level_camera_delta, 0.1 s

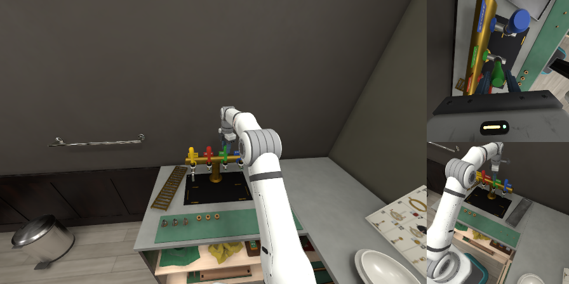R 75 485 694, 0 100 0, 47 0 -88, 34. Base. Camera 806, 0 53 85, 100 0 0

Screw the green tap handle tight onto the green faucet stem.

R500500500500441500500 B500500500
